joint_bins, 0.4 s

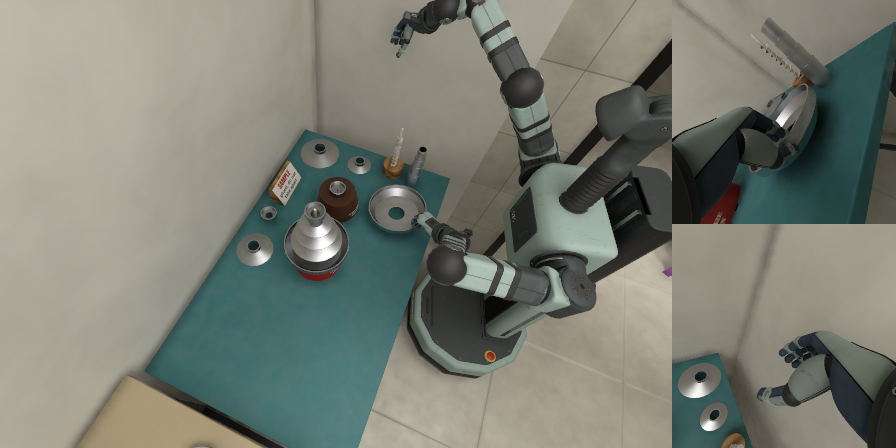R joints 147 -11 -74 66 -60 -43 94, 535 -420 501, 35 10 -93, 27 -96 0, 52, tips 13 7 105, 18 72 106, 3 72 105, -10 72 102. L joints 106 4 44 129 -2 59 -57, 358 -94 63, 23 -27 -94, -61 71 -35, 0, tips 14 -35 103, 17 -45 105, 5 -43 104, -11 -43 101. Torso joints 631. Base. Camera 578 577 1135, 6 -50 -86, -99 -15 2

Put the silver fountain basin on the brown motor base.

128 128 128 128 128 128 128 164 128 128 128 128 128 128 128 128 128 128 128 128 158 142 146 134 160 105 156 0 128 128 128 128 128 128 128 128 128 128 128 128 128 128 128 128
